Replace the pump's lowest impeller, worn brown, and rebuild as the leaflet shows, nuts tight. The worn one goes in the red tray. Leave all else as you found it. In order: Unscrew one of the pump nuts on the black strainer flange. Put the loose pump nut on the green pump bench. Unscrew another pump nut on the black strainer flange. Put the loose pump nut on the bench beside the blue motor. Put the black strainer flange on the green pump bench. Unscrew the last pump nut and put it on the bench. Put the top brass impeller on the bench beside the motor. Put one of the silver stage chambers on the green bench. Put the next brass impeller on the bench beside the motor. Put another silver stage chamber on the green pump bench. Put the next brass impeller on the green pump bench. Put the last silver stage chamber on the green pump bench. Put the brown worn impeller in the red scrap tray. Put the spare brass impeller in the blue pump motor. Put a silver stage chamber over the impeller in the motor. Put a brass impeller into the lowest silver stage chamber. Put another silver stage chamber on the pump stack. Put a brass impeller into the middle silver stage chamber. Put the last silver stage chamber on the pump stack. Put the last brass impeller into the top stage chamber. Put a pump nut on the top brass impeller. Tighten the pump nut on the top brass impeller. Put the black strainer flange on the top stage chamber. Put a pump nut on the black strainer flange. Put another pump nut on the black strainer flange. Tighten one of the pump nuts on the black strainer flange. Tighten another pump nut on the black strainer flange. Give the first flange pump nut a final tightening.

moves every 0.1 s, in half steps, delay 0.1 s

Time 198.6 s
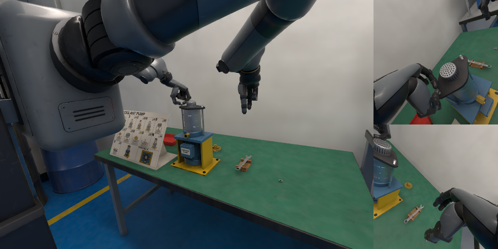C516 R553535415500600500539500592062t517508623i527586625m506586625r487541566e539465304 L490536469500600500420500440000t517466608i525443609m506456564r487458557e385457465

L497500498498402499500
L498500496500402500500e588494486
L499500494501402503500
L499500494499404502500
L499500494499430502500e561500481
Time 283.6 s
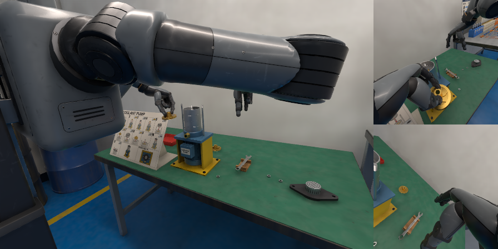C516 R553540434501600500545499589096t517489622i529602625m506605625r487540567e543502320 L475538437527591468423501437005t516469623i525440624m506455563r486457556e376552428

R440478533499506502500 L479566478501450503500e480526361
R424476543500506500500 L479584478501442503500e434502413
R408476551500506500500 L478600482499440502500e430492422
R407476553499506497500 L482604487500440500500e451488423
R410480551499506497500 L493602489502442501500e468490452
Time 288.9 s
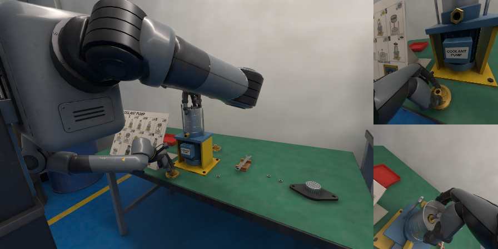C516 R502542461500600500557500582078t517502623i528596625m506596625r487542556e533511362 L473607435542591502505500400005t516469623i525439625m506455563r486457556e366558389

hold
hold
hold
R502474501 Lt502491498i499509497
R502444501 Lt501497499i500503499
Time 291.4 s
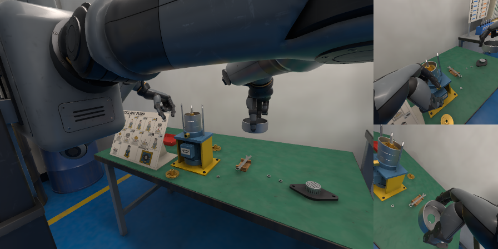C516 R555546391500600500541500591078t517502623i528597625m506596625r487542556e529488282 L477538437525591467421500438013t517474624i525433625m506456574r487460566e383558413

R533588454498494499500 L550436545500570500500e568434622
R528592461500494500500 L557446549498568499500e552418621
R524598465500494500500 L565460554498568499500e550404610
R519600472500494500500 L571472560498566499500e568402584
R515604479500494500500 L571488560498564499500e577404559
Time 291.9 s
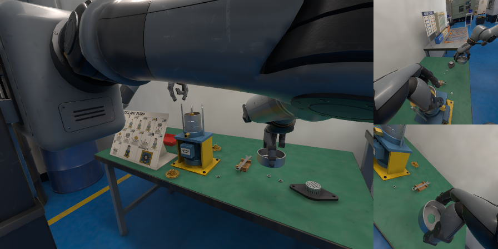C516 R564572380500600500535500594078t517502623i528597625m506596625r487542556e525496277 L491523450499591459400500501013t517474624i525433625m506456574r487460566e401539445

R514604485500494500500 L569504556498560499500e573398545
R509600489500494500500 L549520542500546500500e555422525
R504594493501496498500 L524534522500530500500
R498574496501496498500 L505530508500516500500
R497552498
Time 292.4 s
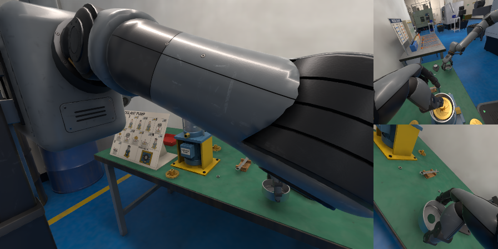C516 R567600376500600499530501595078t517502623i528597625m506596625r486542556e524512281 L504527460481591462410500544013t517474624i525433625m506456574r487460566e418517455

R499526502 L497504501
hold
hold
hold
hold
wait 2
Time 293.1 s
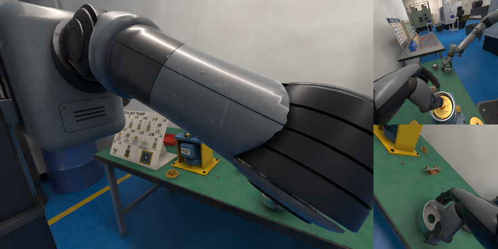C516 R566605376500600500530500596078t517502623i528597625m506596625r486542556e523517283 L504528461481591463410500544013t517474624i525433625m506456574r487460566e418517455

R499496497
hold
hold
R500502500 L502520501
R499506502 L503544502
R499510502 L502560501
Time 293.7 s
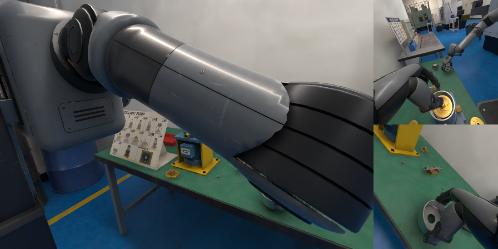C516 R566606376500600500530500595078t517502623i528597625m506596625r486542556e523517283 L504531461481591463410500544013t517474624i525433625m506456574r487460566e418518455

R499508502 L499562502
R497508501501498498500 L497550501
R500506500 L498536499
R500504500 L500526500
L499522502
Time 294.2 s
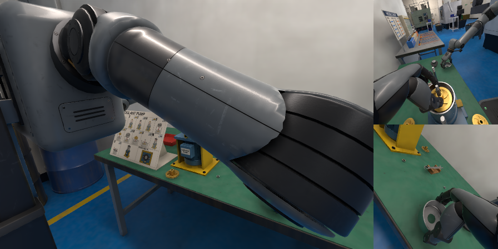C516 R566608376501600500529500596078t517502623i528597625m506596625r486542556e522519284 L504544461481591463410500545013t517474624i525433625m506456574r487460566e417523452

L500514500
hold
hold
Lt500497500i500504500
Lt500495500i499506500
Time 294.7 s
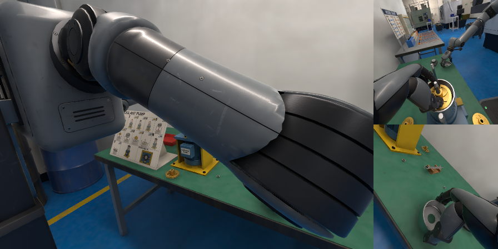C516 R566608376501600500529500596078t517502623i528597625m506596625r486542556e522519284 L504546461481591463410500544012t517474624i525433625m506456574r487460566e416524452

Li499506500
Lt500501500i499507500
Lt500499500i500503500
L502500501t501494499i500506498
Lt501487497i499510496m500500497r500500497
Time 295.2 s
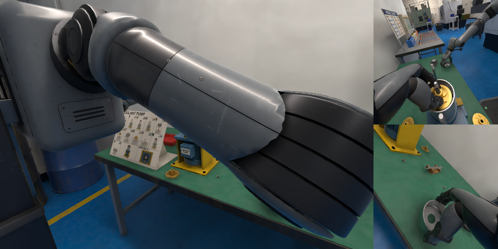C516 R566608376501600500529500596078t517502623i528597625m506596625r487542556e522519284 L504546461482591463410500544008t517472624i525440626m506456574r487460566e416524452

Lt501485496i499513495
Li499513495m500500497r500500497
Lt502485496i499514495m500500497r500500497
Lm500500497r500500497
Lm500500497r500500497
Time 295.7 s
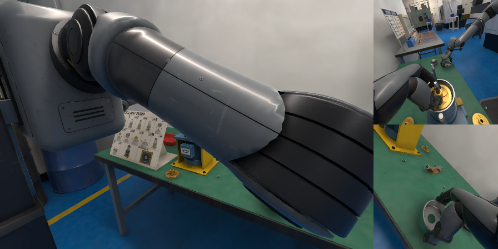C516 R566608376501600500529500596078t517502623i528597625m506596625r486542556e522519284 L504546461481591463410500544005t516470624i525441625m506456570r487460562e416524452

hold
Lt503486496m500500497r500499497
hold
hold
R500498500 Lm500500497r500499498
hold
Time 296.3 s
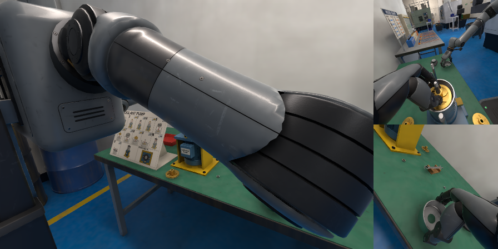C516 R566608376501600500529500596078t517502623i528597625m506596625r487542556e522519284 L504546461481591463410500544005t516470624i525441625m506456566r487459558e416524452

Rt502515500i500493501r500501500
hold
R500498500
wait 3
R500502500t500511501i500496501m500495500 L500474500
R500504500t500503500i500499500m500498500 L500446500
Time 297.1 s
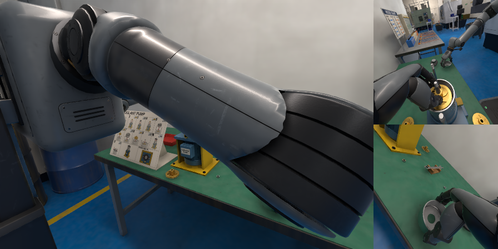C516 R566608376501600500529500596078t517502623i528596625m506596625r486543556e522519284 L504546461481591463410500544005t516470624i525441625m506456563r487458556e416524452

Rt500499500i500501500m500501500 L500426500
Rt500499500i500501500m500502500 L501422498
Rt500499500i500502500m500502500 L498420492500490500500
Rt500498500i500500501m500503500 L493428477500478500500
Rt500492500i500504500m500506500r500499502 L481460446500462500500
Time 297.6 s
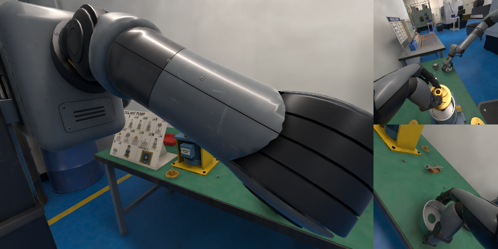C516 R566609376501600500529500596082t517500623i528599625m506598625r486543556e522519284 L504528460483591463409500542005t515470623i525441625m506456563r487458556e418518455

R498496499498500499500t500489499i501506498m500508500r500498506 L472492415500448500500
R499476497i501506498m500505500r500497506 L466516402500440500500
R499450497i501505498r500498506 L467530400500436500500
R500430500500502500500t500499500r500499505 L469548406500434500500
R499418502500504500500i500501500r500500504 L472562415498432499500e434572431
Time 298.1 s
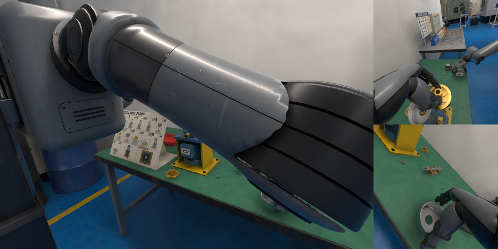C516 R566603376501600499529500596096t517488622i529606624m506605625r487540563e523516282 L498527439502592460400500494005t515470623i525441625m506456563r487458556e401536448

R494404506502506501500 L476574429498432499500t505486496m500499500r500499500
R492398509500506500500i500499500 L478584440500434500500
R489396514499506502500 L483594452500436500500
R486396519499506502500 L489598465500440500500
R483398525500506500500 L492604474500446500500
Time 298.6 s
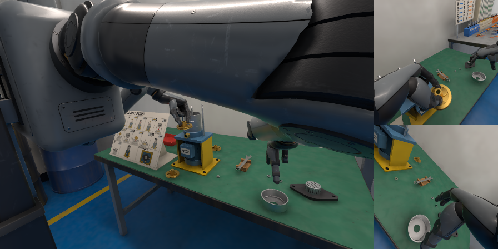C516 R565577378501600500534500594096t517488622i529605624m506605625r487540566e525499277 L493547421526591468423500436005t516470623i525440625m506455563r486457556e384553428

R477402530500506500500 L493606481502448501500
R472406539499506502500 L496606488502450501500e479518438
R466410545499506502500 L499606494503454499500e489512449
R461416551500506500500 L505606508500466500500e493508465
R457424558500508500500 L509604515500480500500e497504482
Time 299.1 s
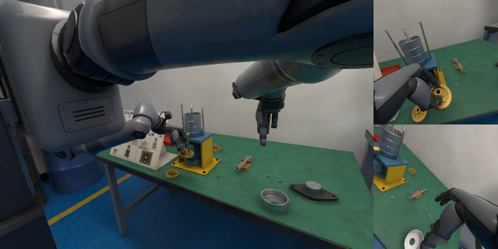C516 R558551387501600500539500592096t517488622i529605624m506605625r487540566e527488279 L492576417538591484462500408005t516470623i525440625m506455563r486457556e377559410

R453434565500508500500e533486546 L509598520e500502496
R451442568500506500500e538532554 L509590520500498500500e501500503
R448450574502506501500e543560568 L505570515e502498504
R444456580502506501500 L503548507e501498503
R440464583500506500500 L501528503
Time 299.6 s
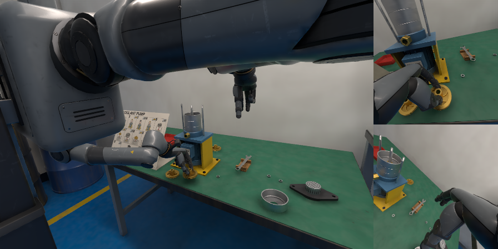C516 R545534405500600499546500589096t517488622i529605624m506605625r487540566e536490292 L494600420539591488471500404005t516470623i525440625m506455563r486457556e378559408

R436470585501504498500
R435478587501504498500
R435484587500506500500
R436490585502506501500
R436496585503504499500
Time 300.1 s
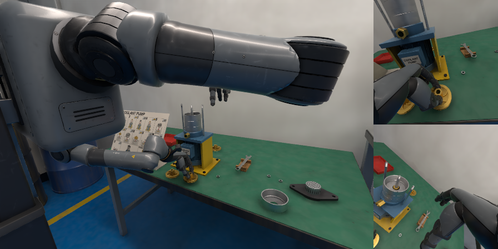C516 R528527428500600499551501586096t517488622i529605624m506605625r487540566e544503324 L494604421539591488471500404005t516470623i525440625m506455563r486457556e378559408

R436498585501504498500e490496609
R436498585500504500500e483490604
R438498582502504501500e473492601
R441500577503504499500
R455502559503504499500
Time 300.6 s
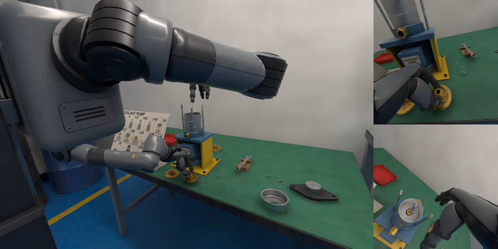C516 R510526451500600499555501584096t517488622i529605624m506605625r487540566e539504354 L494604421539591488471500404005t516470623i525440625m506455563r486457556e378559408

R469506539
R485504521
hold
hold
R499500497500502500500
